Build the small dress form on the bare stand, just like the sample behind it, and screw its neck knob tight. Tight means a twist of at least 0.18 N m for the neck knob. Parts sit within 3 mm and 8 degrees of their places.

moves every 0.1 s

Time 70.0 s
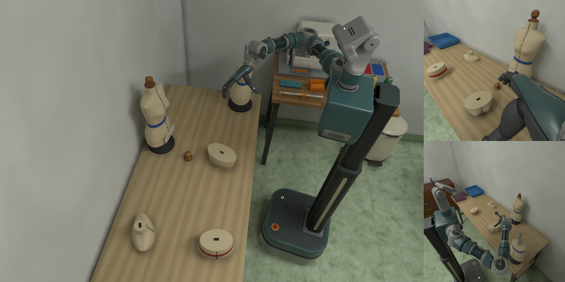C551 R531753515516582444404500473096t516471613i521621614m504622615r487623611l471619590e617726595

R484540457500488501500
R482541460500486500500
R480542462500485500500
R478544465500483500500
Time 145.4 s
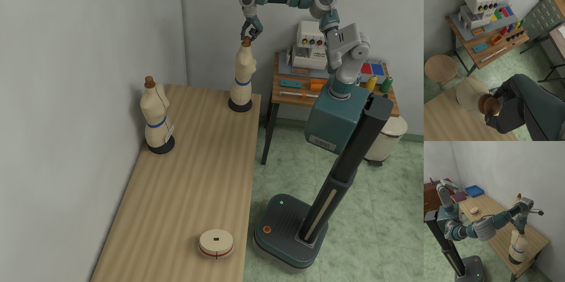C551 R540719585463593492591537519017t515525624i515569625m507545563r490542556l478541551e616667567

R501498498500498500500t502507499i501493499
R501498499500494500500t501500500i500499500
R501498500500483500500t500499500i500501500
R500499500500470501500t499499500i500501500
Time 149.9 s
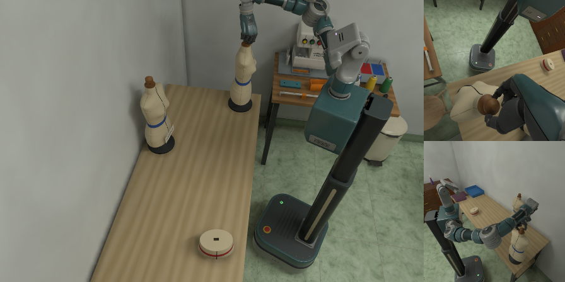C551 R540719585486593535534538414017t514524624i516569625m506544569r491540562l479540556e613679574

R497498496499560500500t503512498i501490498m500500497r499500497l500500498e507498501
R497498497499560500500t503514497i501489498m500500497r499500497l500500498e510497501
R497498498500560500500t503515496i501488497m500500497l500500498
R497499498500560500500m500500497r500501497l500501498e513495501
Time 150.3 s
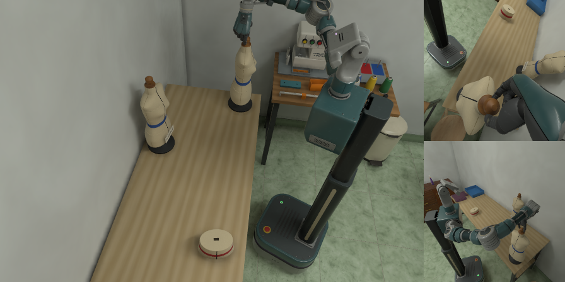C551 R540719585514593535468538413018t514524624i515569625m506544566r490540559l479540553e616678574

R497499499500560501500m500500497l500501498
R497498500500560501500m500501498e515490498
R498498500500560500500e513493499
R498498501501560500500m500501499r500501499l500501499
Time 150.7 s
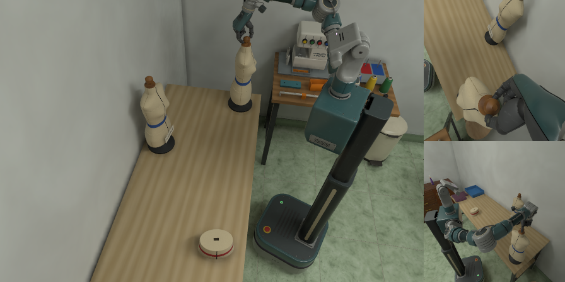C551 R540719585537592510411538474018t513524624i515569625m506544563r490541557l478541552e622675574

R499498501501561500500e511501502
R500498501501561500500
R501498502500560500500t504515497r500502499e506502502
R501497501500560500500
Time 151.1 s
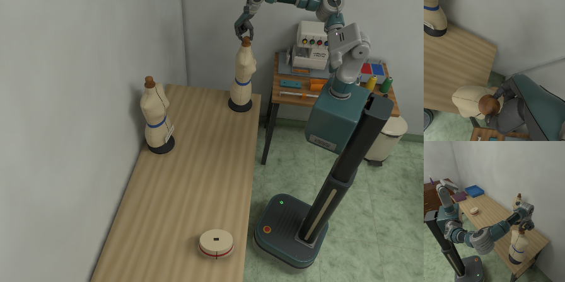C551 R540719586532592479422538549018t514524624i515569625m506545563r490543556l478542551e626674574

R502498501501560500500e499500500
R502498500501560499500
R503498500501560499500
R503498499500561499500e491487491
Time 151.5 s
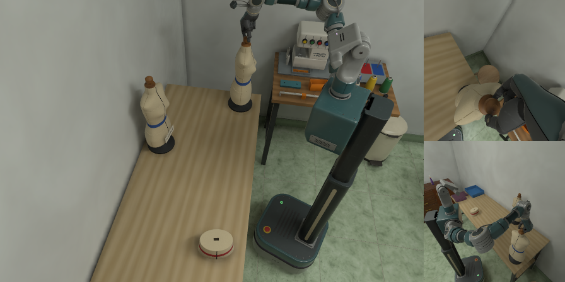C551 R540719586506592462484538591018t514524624i515569625m506545563r490543556l478542551e625673573

R504498498500561499500
R504498498500560499500
R504498497501560499500e485489491
R503498496500560499500e484489490
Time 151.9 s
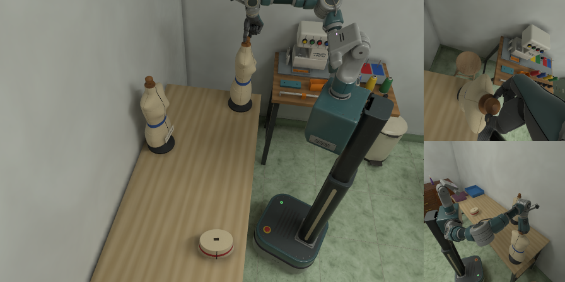C551 R540719585476592470557538573017t514525624i515570625m506545563r490543556l478542551e621668570

R503498496500559499500e484492491
R502498496500548499500e486496493
R502498496500535499500
R502498497500519499500
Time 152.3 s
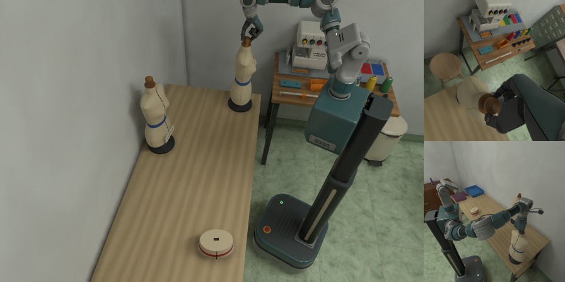C551 R540719585464593489588538527017t515525624i515570625m506545563r490543556l478542551e616665566

Rt503510498i502488498
R501498498500501500500t502506499i501493499
Rt502505499m500500501r499500501l500500501
Ri501494499r499499501
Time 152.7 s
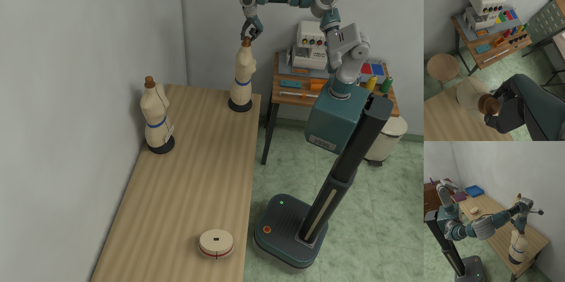C551 R541719585464593490589538525018t515524624i515570625m506545563r490543556l478542551e616665566

Rm500500502r500499502
Rt501504499i500495499m500500501r500500501
R501499499500498500500t500501500i500498500m500500499r500501500
R501499499500495500500t500499500i500501500m500500499r500501499
R500499499500486500500t500499500
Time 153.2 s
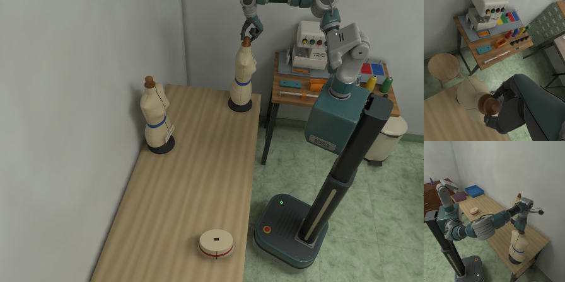C551 R541719585464593488588538529021t515523625i515572626m506545563r490543557l478542552e616665567

R500499500500476500500t500498500i500502500
R499499501500463500500t500498500i500502500e508504505
R499499501501453501500t500496500i500504500
R498499500501448501500i500502500m500499503r500499502l500500501e512506507
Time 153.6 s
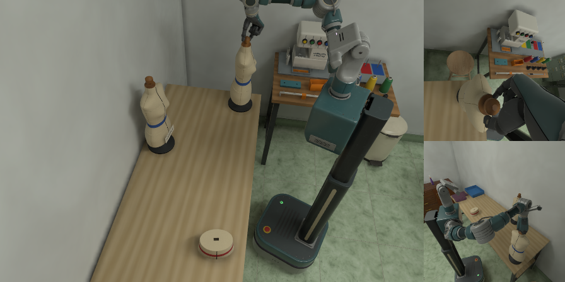C551 R540718586475593471560538570025t515520624i515575626m506545563r490543557l478542552e619667568

R498500500500447500500m500499507r500497504l501498505
R497500500500447500500m500498507r500498503l500499504
R496500499501447501500m500500506r500497504e510511509
R496499498502447501500m500500505r500498503l501498503e510509507
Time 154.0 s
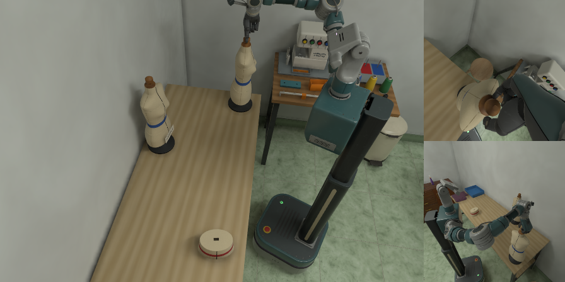C551 R540719586501593462497538593026t515519624i515575626m506543571r490540561l478541556e624671572

R497498496503447501500r500498503l501498503e510510507
R498499495505447502500r500500502l501499503e513513509
R499499495508447505500r500500502e518515510
R501499495509447509500r500501501e524518511
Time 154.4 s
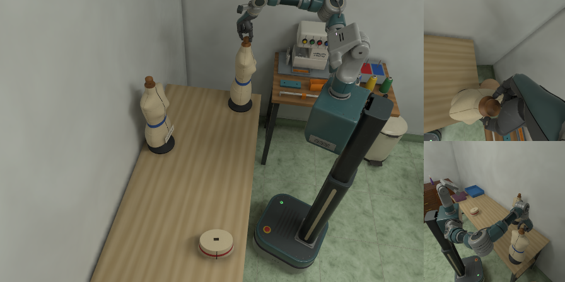C551 R540719586520596479433529569026t515519624i515575626m506543574r490539564l479539559e629675575

R502498495509447512500r500501501e528523512
R503498495507447514500r500501501e528528513
R503499496505447515500e523530512
R502500498502447514500r500500501e514528510
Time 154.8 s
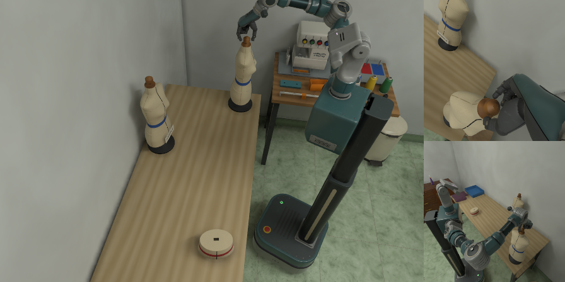C551 R540719585510600499401510506026t515519624i515575626m506543574r490540565l479539559e639684580

R502500498499449511500r500500501
R501499498499457507500
R500499498499467504500
R500499498499481502500
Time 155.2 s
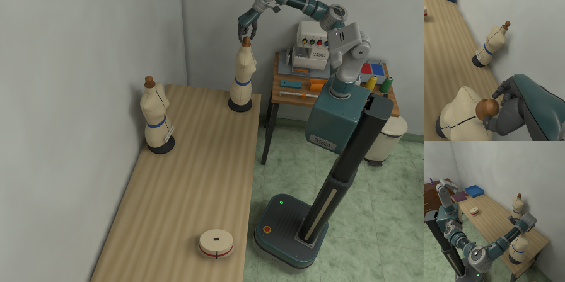C551 R540719585500600500412500453026t515519624i515575626m506543574r490540566l479539559e637691582

R501499498500492501500
hold
hold
hold
R500500498500501500500t500505500i500494500
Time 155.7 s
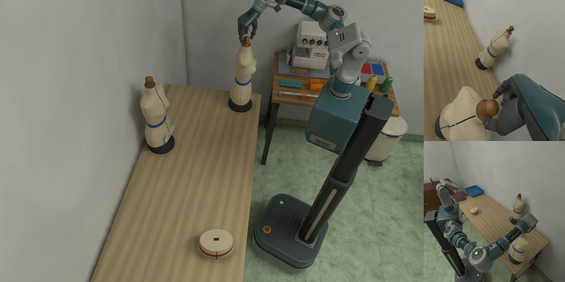C551 R540719585500600500414500450026t515519624i515575626m506543574r490540566l479539559e636692582

hold
R501500499500502500500t500505500i500494500
Rt500499500i500494500
Rt500499500i500494500
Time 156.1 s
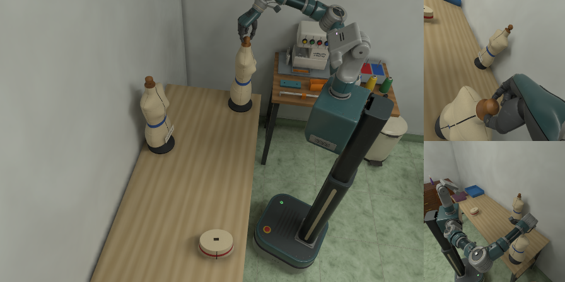C551 R540719585500600500413500451019t515522625i515570626m506543574r490540566l479539559e637692582

R500500498500502499500t500507499i501492498
R500500498500504499500t501522494i503479493m500500498r500501498l500500498
R501500498500507500500t503530490i505472488m500500497r500500497l501500497
R501500498500511501500i504474489m500500497e509498499
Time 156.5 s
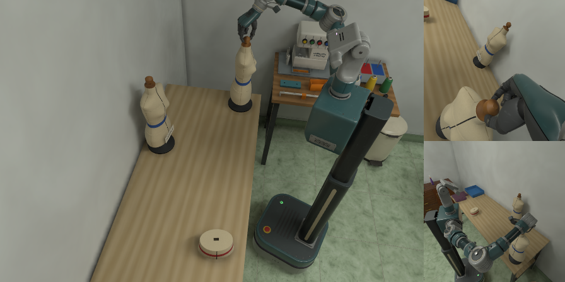C551 R540719585501600500410500456016t514524624i516566625m506543572r490540564l479539558e637692582

R501500498500515500500t504529490i504473489m500500497r500500497l501501497
R501500498500517500500t505532489i503469487m500500497r500500497
R501501498500518500500m500500497l500500498
R501501496500518500500t508535486i499465483m500500497r500500497l500500498
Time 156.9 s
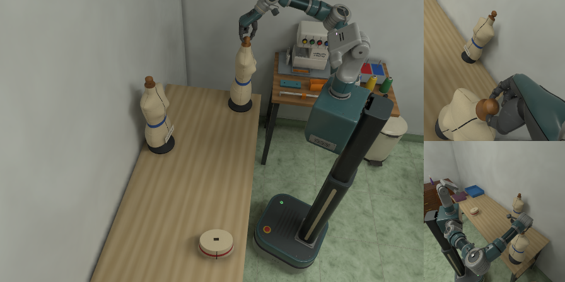C551 R540719586500600500403500477015t512525624i519566625m506543569r490540561l479540555e642691581

R501501498500518500500t509539484i503462481m500500497l500500498
R500501498500518500500t510539483m500500497r500501497l500501498
R500502498500518500500i506463482m500500497l500501498e506495498
R500502498500518500500m500501498
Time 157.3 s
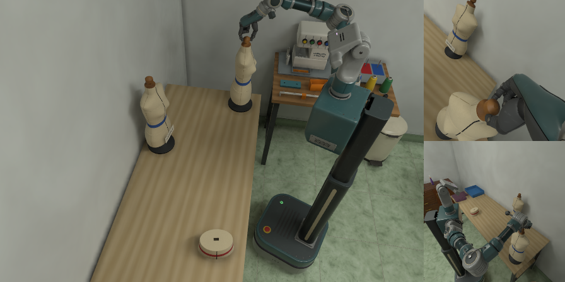C551 R540719586500600500400500502015t514525624i515566625m506543565r491541558l479541552e644690581

R500502498500518499500m500501498r499501498l500501499
R500502498500518499500
R500501498500518500500
R501501498500518500500m500501499r500502499
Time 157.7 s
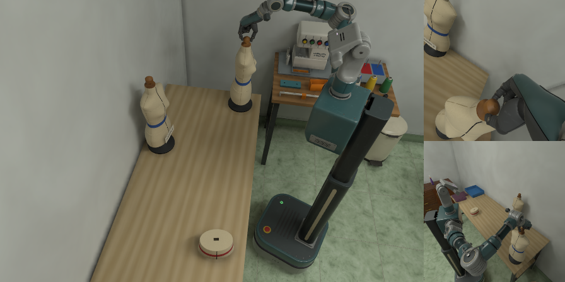C551 R540719586500600500404500527015t515525624i515566625m506544563r490541556l478542551e645687580

R501502498500518500500e499493497
R500502498500518499500
R501501498500518499500
R500501498500518499500
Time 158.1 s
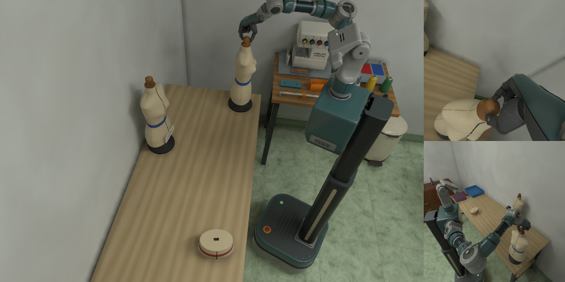C551 R540719586500600499413500549016t514525624i515567625m506545562r490543556l478542551e644684579

R501501498500518500500
R501501498500514500500
R501501498500510499500
R501501498500507499500
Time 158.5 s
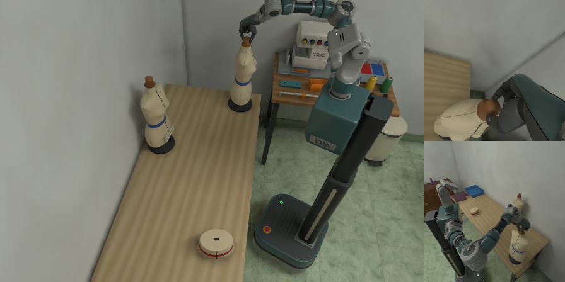C551 R540719585499600500424500565016t512525624i515567625m506545562r490543556l478542551e642682578

R501499498500500500500
Rt512539483
hold
hold
hold
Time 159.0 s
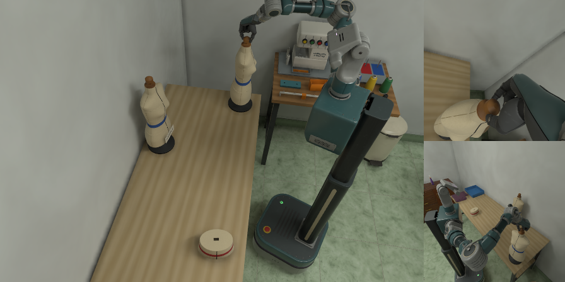C551 R540719586499600499423500564016t512525624i515567625m506545562r490543556l478542551e642682578

Rt512538485i507465484
Rt506519495i503482495
R500498498t499500500i500500501
Rt500499500i500501500
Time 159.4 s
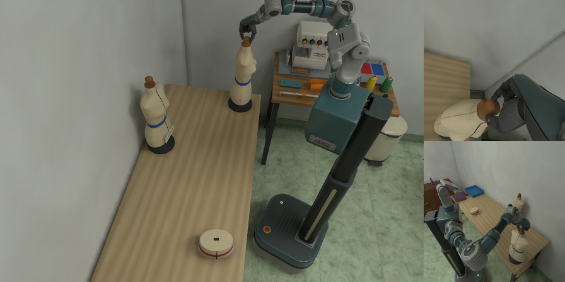C551 R540719586499600499424500564018t512524624i515568626m506545562r490543556l478542551e642682578

R500496498t500499500i500501500
R501487498t501499499i500501499
R504476498t501497499i500502499
R514468496t502491500i500509500m500499505r500499502l500499503
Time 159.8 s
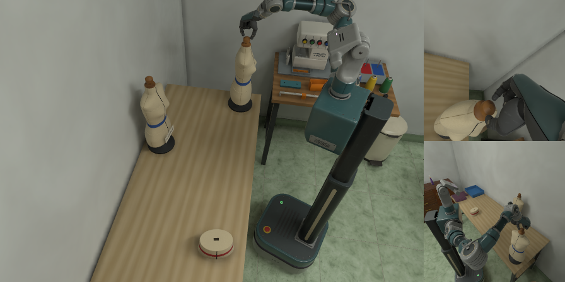C551 R541713585499600499424500565021t513522623i515570625m506545562r490543556l478542551e642681578

R525467494t502487501i500514500m500498507r500498506
R538473493t502486501i500515500m500499508r500498504l501498506e528503497
R544480492t501491501i500509500m500499507r500497504
R544485491t501496500m500500505r500498504l500500503
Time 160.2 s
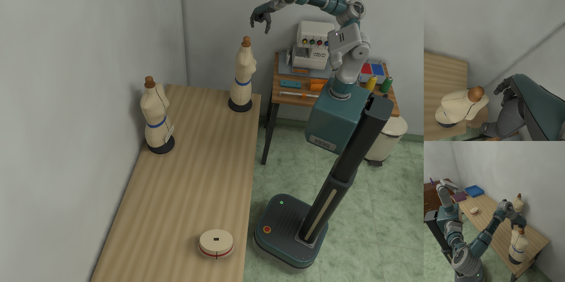C551 R556702583499600499424500565043t515507625i515586625m506543572r490540561l479539557e652682577

R539488491l500500502
R529491493l500500502
R519493495m500500501r500501502
R509496497
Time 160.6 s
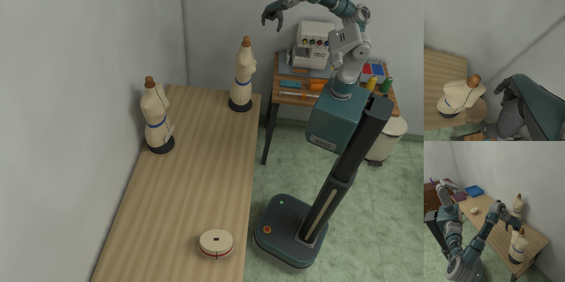C551 R567699581499600499424500565043t515507624i515586626m506543574r490540565l479540559e660687576

hold
R501500498
Rr500500501
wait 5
R500499498501500500500
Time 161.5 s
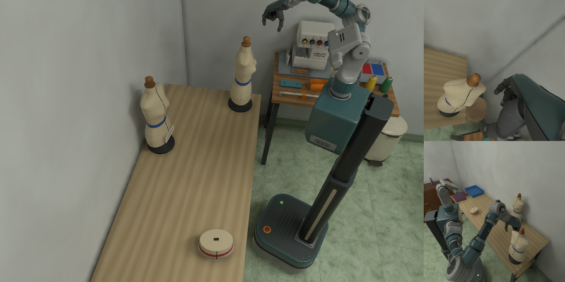C551 R567699581499600499424500565043t515507624i515586626m506543574r490540566l479540559e661687576

hold
hold
hold
hold
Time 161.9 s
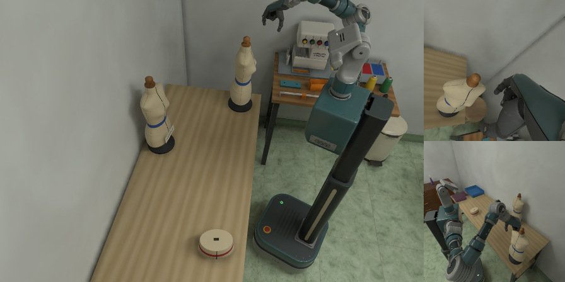C551 R567699581499600500424500565043t515507624i515586626m506543574r490540566l479540559e661687576

hold
hold
hold
hold
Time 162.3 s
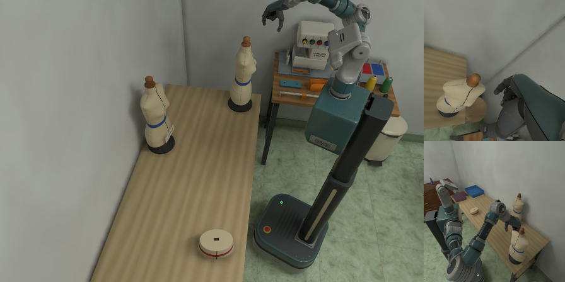C551 R567699581499600500424500565043t515507624i515586626m506543574r490540566l479540559e661687576

done
